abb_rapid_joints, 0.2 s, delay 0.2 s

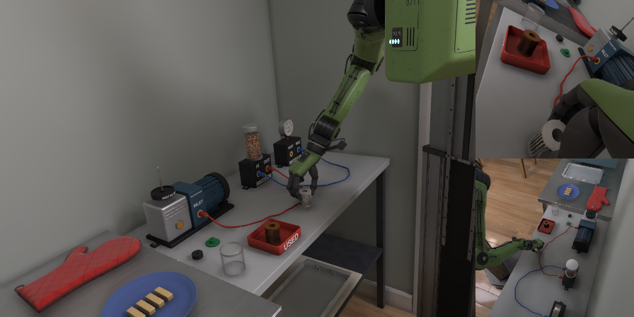R joints -55 48 114 -22 45, 210 -335 46, 0 -1 -100, 100 6 0, 33, tips 15 23 124, 23 71 125, 6 71 125, -10 40 62. Torso joints 800. Base. Camera 696 637 560, -26 -91 -32, -94 31 -13
MoveAbsJ [-54.7,48.1,114.2,-21.8,45.1], vmax, fine, tool0;
g_MoveTo 33.5;
Set_thumb [15.0,22.6,124.0];
Set_index [23.4,70.8,125.0];
Set_middle [5.6,71.2,124.5];
Set_ring [-10.0,40.2,61.5];
Set_torso [800.1];
Set_base [0.0,0.0,0.0];

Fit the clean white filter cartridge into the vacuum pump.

MoveAbsJ [-57.5,61.2,128.5,-39.8,42.0], vmax, fine, tool0;
g_MoveTo 18.7;
Set_thumb [18.1,55.8,111.9];
Set_index [21.4,53.6,120.9];
Set_middle [5.6,55.0,119.5];
Set_ring [-10.0,41.3,57.2];
